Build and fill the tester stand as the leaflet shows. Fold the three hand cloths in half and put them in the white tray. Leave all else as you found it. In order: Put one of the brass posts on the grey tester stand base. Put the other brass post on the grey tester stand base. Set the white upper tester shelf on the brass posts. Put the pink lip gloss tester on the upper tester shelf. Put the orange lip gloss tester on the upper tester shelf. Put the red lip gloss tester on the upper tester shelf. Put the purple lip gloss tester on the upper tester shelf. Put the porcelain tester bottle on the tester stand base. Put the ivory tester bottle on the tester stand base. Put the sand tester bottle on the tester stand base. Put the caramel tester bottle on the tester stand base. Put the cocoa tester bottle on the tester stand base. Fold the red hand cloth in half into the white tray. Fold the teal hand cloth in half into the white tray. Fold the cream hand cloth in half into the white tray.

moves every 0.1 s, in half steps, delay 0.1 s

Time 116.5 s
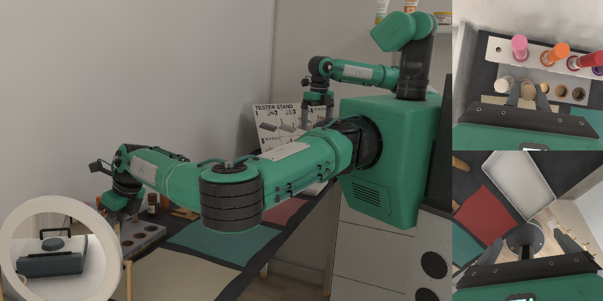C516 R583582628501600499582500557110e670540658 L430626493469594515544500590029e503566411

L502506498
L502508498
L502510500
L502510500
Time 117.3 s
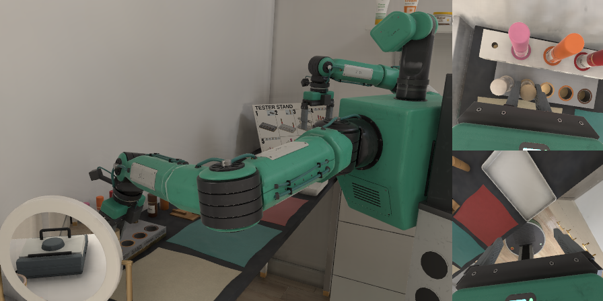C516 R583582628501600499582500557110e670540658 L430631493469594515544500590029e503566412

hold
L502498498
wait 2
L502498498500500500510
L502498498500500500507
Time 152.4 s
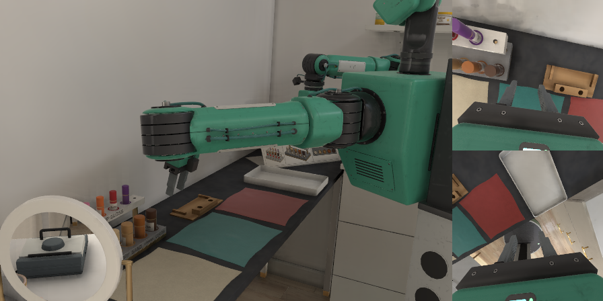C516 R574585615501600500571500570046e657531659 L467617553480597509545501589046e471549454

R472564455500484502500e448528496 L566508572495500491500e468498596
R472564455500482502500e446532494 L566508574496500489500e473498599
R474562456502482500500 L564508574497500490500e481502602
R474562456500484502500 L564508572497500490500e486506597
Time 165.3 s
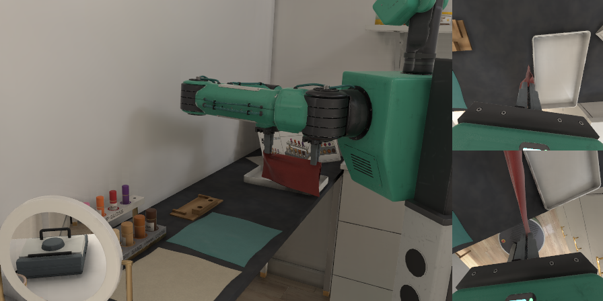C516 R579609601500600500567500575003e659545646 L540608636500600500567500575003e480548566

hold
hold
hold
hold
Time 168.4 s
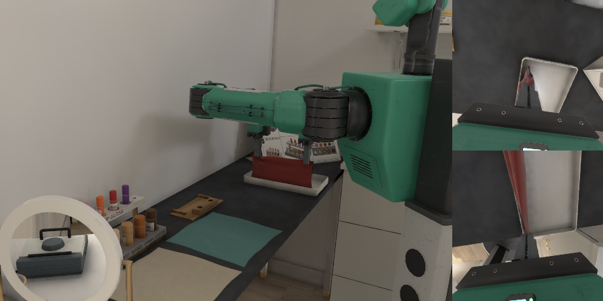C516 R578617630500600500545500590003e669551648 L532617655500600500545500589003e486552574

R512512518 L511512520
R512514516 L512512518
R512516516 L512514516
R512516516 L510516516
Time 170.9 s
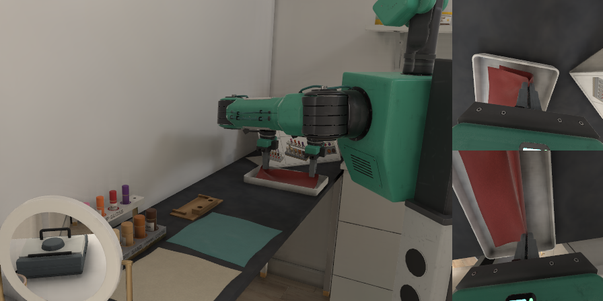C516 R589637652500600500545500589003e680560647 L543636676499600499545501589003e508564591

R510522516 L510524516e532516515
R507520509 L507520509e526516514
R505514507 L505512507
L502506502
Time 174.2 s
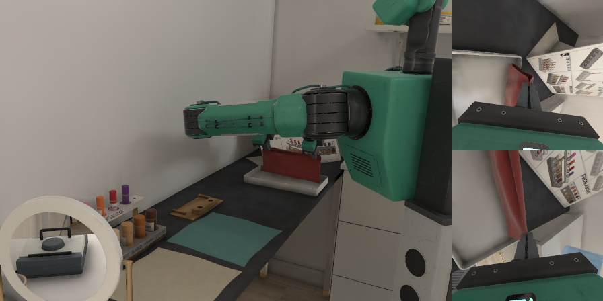C516 R590614655532573560532432566003e656539645 L544614679531573561532432566003e481566566

R501486496511502496500 L500486498509500495500e494506489
hold
R502496498 L502496498502500500500
hold
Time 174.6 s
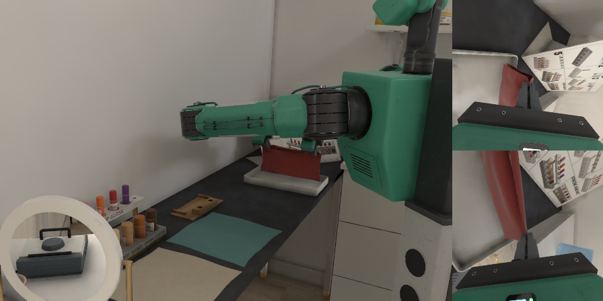C516 R590613655533571563532429563003e654538644 L544613679532571563531429563003e480566564

hold
hold
hold
hold
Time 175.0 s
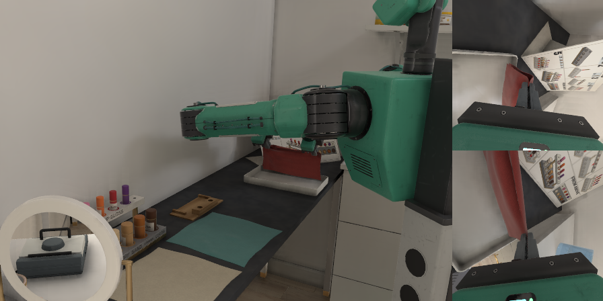C516 R590613655533571563532429563003e654538644 L544613679532571563531429563003e480567564

L504498499
hold
hold
hold
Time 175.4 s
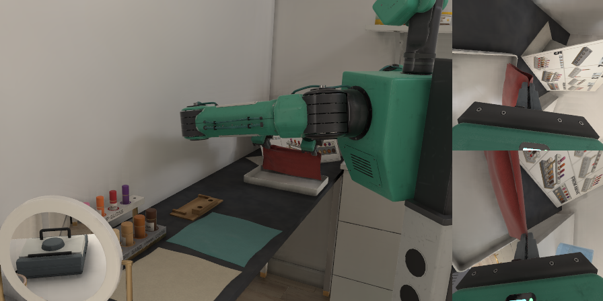C516 R590613655533571563532429563003e654538644 L544613679532571563531429563003e480567564

hold
hold
hold
hold
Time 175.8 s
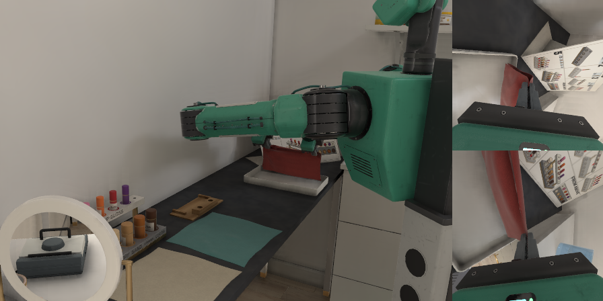C516 R590613655533571563532429563003e654538644 L544613679532571563531429563003e480567564

hold
hold
R502508498 L503506496
R503518496500498500500 L501516496
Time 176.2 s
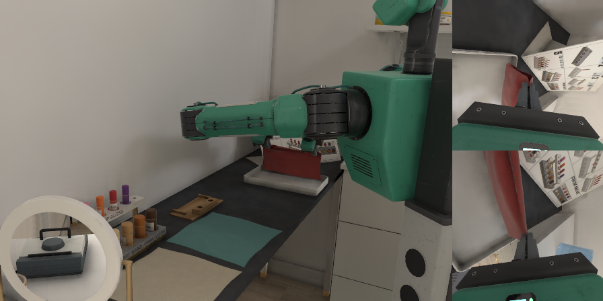C516 R590614655533571563532429563003e654538644 L544613679532571563532429563003e480567564

R501526492 L499526494
R499530490 L499528492
R496528485 L496526485
R493524479 L491522478
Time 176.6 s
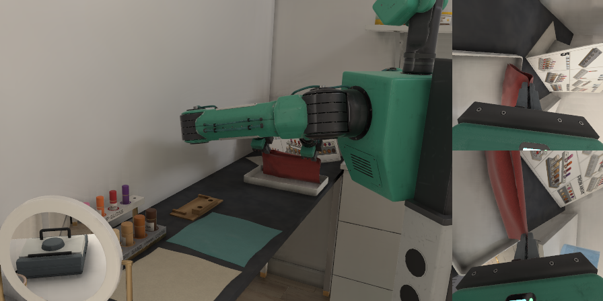C516 R590620653533571563531429564003e652542644 L543619677532571563532429563003e480570562

R490520474 L490522474
R488520472 L490520472
R490522474 L490520474
R492522475 L491522476
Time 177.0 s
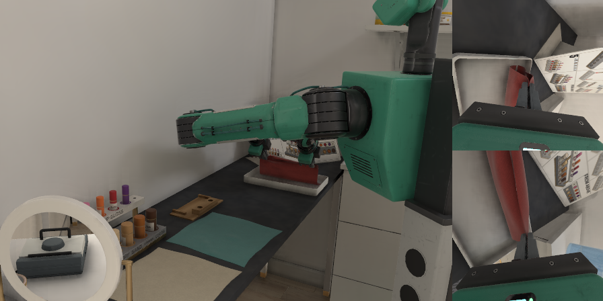C516 R586626647533571563531429564003e647546643 L540625671532571563531429563003e477572557

R491522476 L491522476e492502485
R491524476 L490522474
R492524475 L490520474
R492522475 L492522475
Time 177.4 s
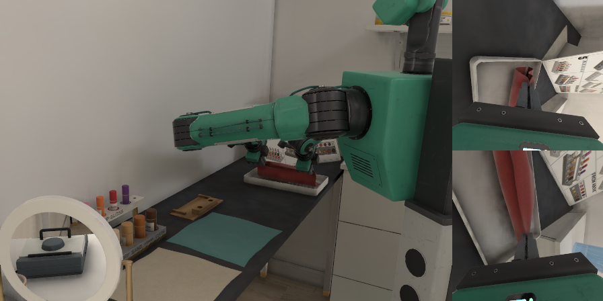C516 R584630642533571563531429563003e643550641 L538630667532571563532429563003e475573553

R490522474 L491522476
R489522476 L491522476
R491522476 L491522476
R491520478 L491520478
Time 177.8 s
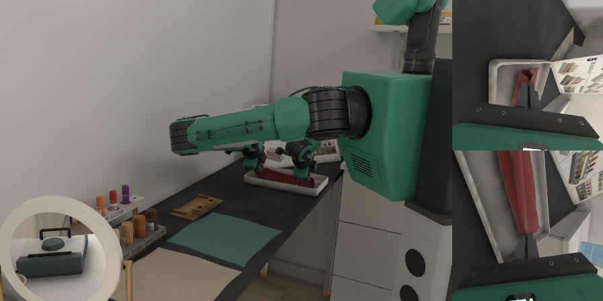C516 R582635637533571563531429564003e638554639 L535635662532571563532429563003e473575548

R494516483 L494514483500500498500
R498510488 L496510487
R499504492
hold
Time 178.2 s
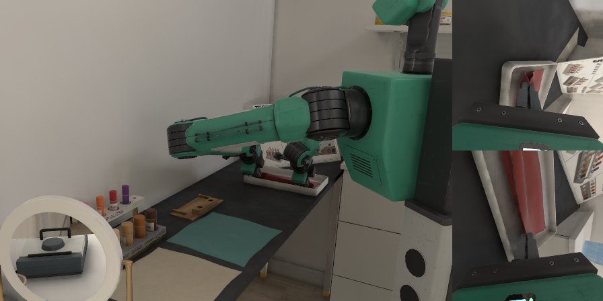C516 R580638635533571563531429564003e636556638 L534638659533570563531429563003e473576546

hold
L502498498
R502498498500500500517 L502498498500500502517
hold
L502496498
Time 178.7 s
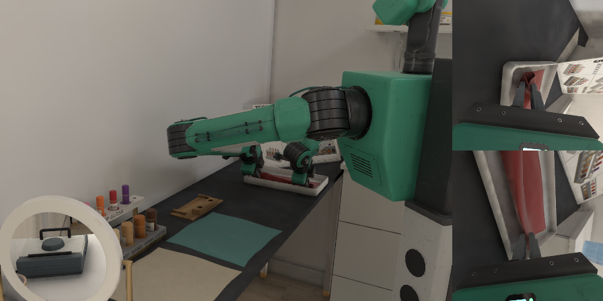C516 R580638635533571563531429564020e636556638 L534638659533571563531429563020e473576546

hold
hold
R501496496 L501496496
R501492494 L501492494
R497488490 L497488490
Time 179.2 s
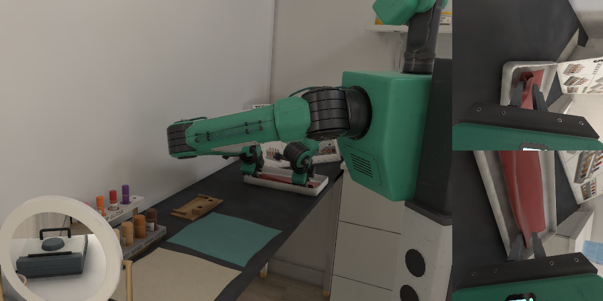C516 R580638634533571563531429564020e635556638 L534637659532571563531429563020e472576545

R496484485e483476493 L496482485
R493478481e477464491 L493476481
R489472478e475472488 L491474476
R489474476 L491474476
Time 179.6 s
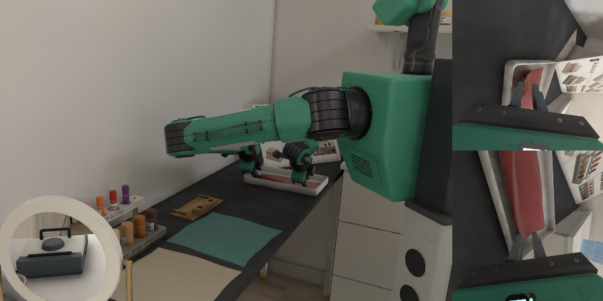C516 R578633631533570563531429563020e632550636 L532633655533571563531429563020e470573541

R493478479 L493476481
R496486487 L498484488
R501494496
L502498498
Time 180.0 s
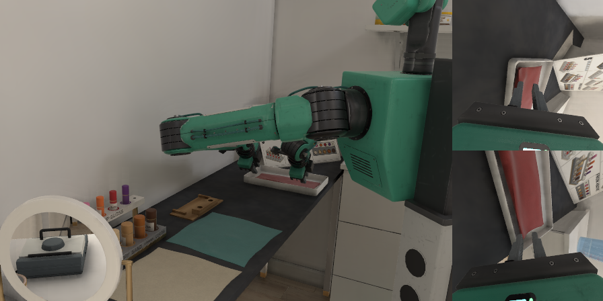C516 R577631628533571563531429564020e630549635 L530630652532571563531429563020e469571538

hold
R502498498500500502526 L502496498500500500526
R501496492499504504500 L505494497500502502500
R498492488497508506500 L507492495497506506500
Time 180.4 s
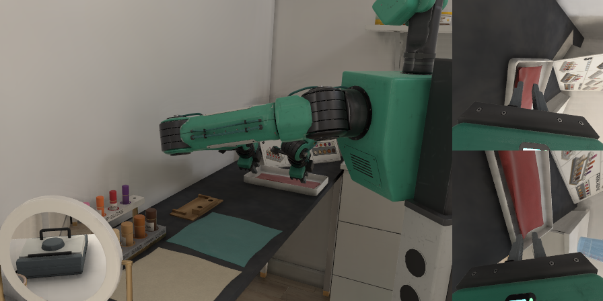C516 R577630627532571562532430563040e630549635 L530630652533571562532430563020e468571538

R493488477493512509500e496490499 L511490492492512511500
R490484470488516514500e494476497 L516486488488518514500e502492514
R487482462485520518500e498484500 L518482486486522516500e504472529
R484482459485522518500 L518484485485524518500e505462535
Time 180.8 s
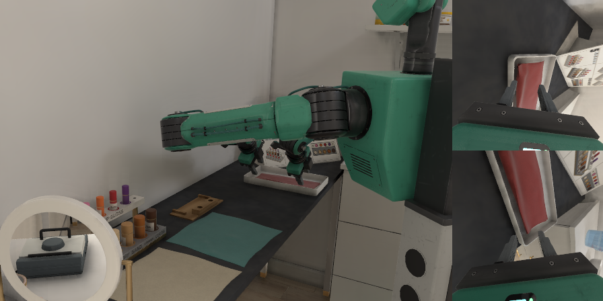C516 R574628621532579553546438564046e630546635 L533627650533579553546438564046e469568542

R484490457485524518500 L518488486485524520500
R484498457485524520500 L518498485485524520500
R484502457485524520500 L518502485485524520500
R484502457483524520500 L516504484485524520500
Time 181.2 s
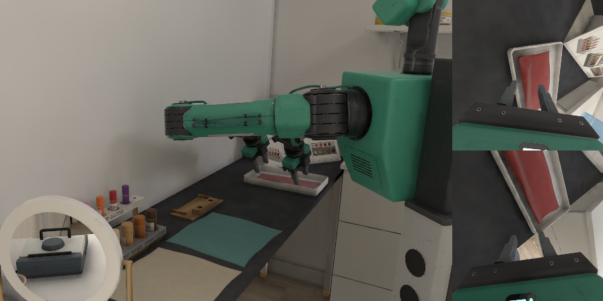C516 R570627611528589536567455559046e631550636 L537627646528589536567455559046e471562549

R484504457483524520500 L516504484485522520500
R482504459485524520500 L516502486485522520500
R482504457485524520500 L516504484483524520500
R482502457485522520500 L516504484485524520500
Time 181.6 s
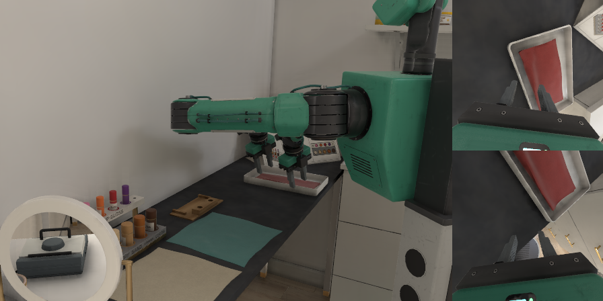C516 R566628603521595523581470551046e633555636 L540627644521595523580470552046e475560557

R482502459485522520500 L514502484485524520500
R482502459485524518500 L514502486485524520500
R484502459485522518500 L514502486485522518500
R483502463485520518500 L514502486486520516500
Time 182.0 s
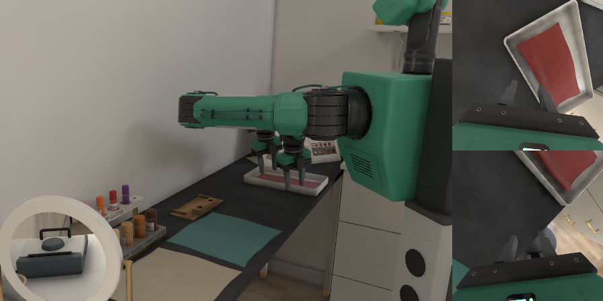C516 R562628595510599509591487539046e635561637 L542628641510599509591487539046e480557565

R486502470488518514500 L512500490490516515500
R489500476490514513500 L511500492492514513500
R493498481493510509500 L507500493493510509500
R496500485495506505500 L505500495495508505500
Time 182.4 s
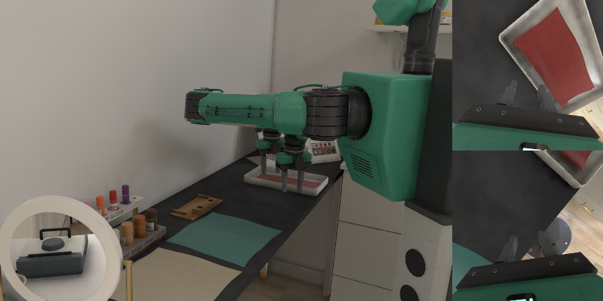C516 R559629590501600501596498529046e637565637 L544629639502600501596498529046e483556570

hold
R501498496500502502500
hold
hold
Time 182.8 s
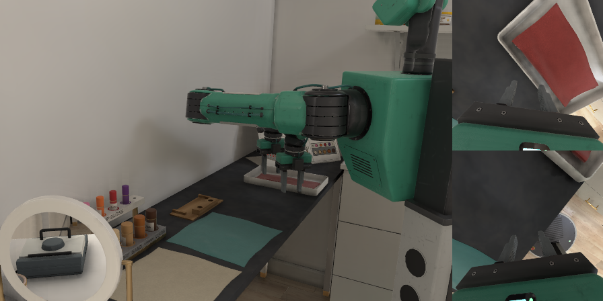C516 R558629588500600500596500527046e637566637 L544629639501600500596499528046e484556571

R502498500
B500500506
B500500516
B500500528
B500500539
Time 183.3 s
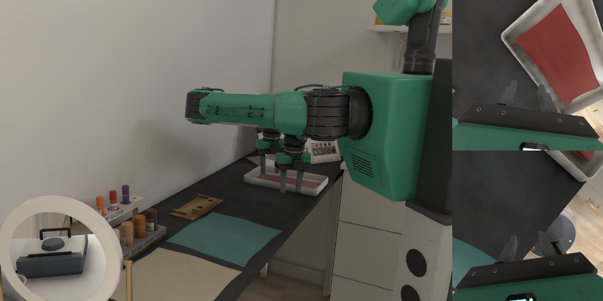C516 R556629587500600500595500530046e631566637 L540629637501600500595499531046e481556564

B500500550
B500500559
B500500566
B500500572
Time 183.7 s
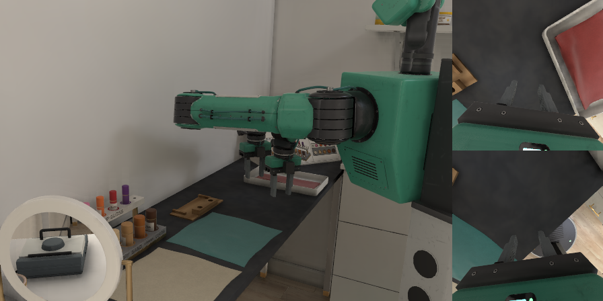C516 R545629575500600500589500545046e610566636 L522629622501600501589499545046e474556539

B500500577
B500500579
B500500578
B500500576
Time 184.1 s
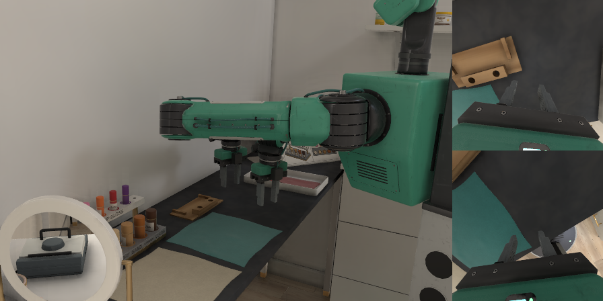C516 R532629554500600500577500564046e581566629 L499629595501600501576499564046e472556503

B500500573
L504498501 B500500568
B500500560
B500500552
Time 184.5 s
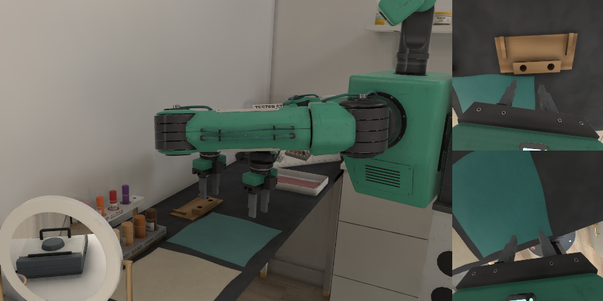C516 R525629534500600500562500579046e558566618 L485629566500600501561499579046e477556472

B500500542
B500500531
B500500519
hold
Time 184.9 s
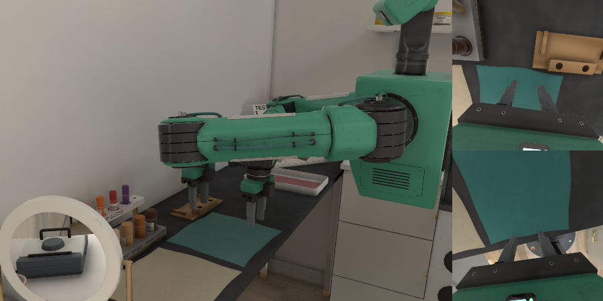C516 R524629522500600500552500585046e548566611 L479629550500600501552499586046e481556458

hold
L502500500 B500500500
R502508500 L502508498
R504520501 L500518498
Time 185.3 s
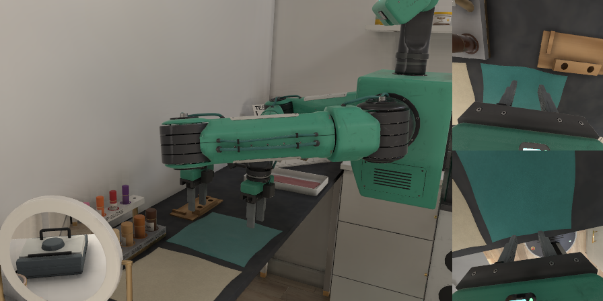C516 R523629522500600500552500586046e548566611 L479629549500600501551499586046e481556457

R504534503 L500530498
R504542503 L500538498
R504544503 L501540496
R504540503 L501536496
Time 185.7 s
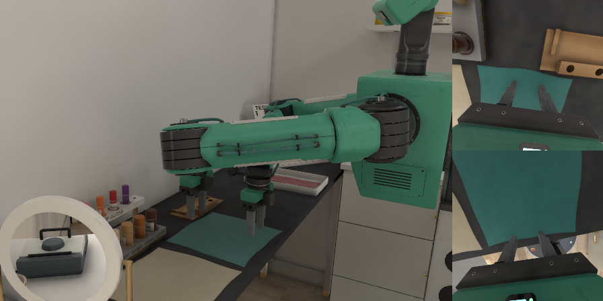C516 R524637522500600500552500586046e549571610 L478637548500600501551499586046e482560458

R504530503500498500500 L500526498
R504522503 L500518498498500502500
R504514501 L502512498
R504510501 L502510500
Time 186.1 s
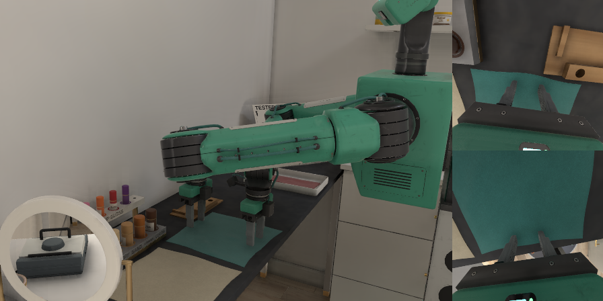C516 R524644522500600500551500586046e549573610 L478643547500600500551500586046e482563458

R502508500 L502508500
R502508500 L502506500
hold
L502500500
